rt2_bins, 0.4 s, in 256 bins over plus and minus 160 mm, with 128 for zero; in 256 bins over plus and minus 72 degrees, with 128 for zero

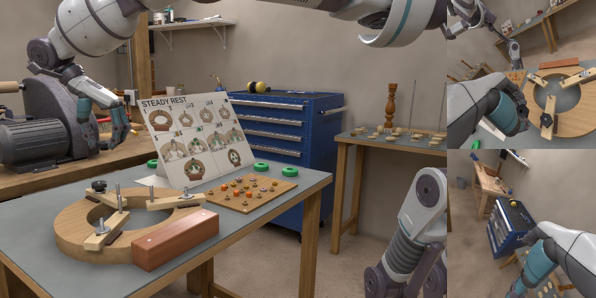R 599 54 573, 0 0 -100, 100 0 0, 119, tips 21 -14 152, 30 130 154, 6 130 155. L 2 926 177, 0 0 -100, 3 100 0, 30, tips 22 -31 153, 34 -82 154, 9 -82 154. Base. Camera -887 663 373, 97 -5 -24, -5 -100 0

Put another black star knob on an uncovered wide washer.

0 128 128 128 128 128 128 0 128 128 128 128 128 128 128 128 128 83 110 120 128 128 157 222 128 128 128 128 128 128 128 128 128 128 128 128
